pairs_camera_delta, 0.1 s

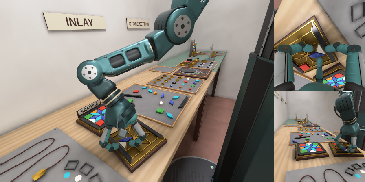R -43 171 423, 5 91 41, -94 -9 32, 38, tips 0 -27 137, 23 13 137, -23 13 137. Base. Camera 352, -5 -91 -41

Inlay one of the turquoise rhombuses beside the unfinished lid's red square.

position x=+0 y=-6 z=-2 rotation rx=-0.4 ry=-0.4 rz=+1.0 grip=+1 thumb thumb_x=+0 thumb_y=+0 thumb_z=+0 index index_x=+0 index_y=+0 index_z=+0 middle middle_x=+0 middle_y=+0 middle_z=+0 | base forward=+0 left=+0 turn_left=+0.0
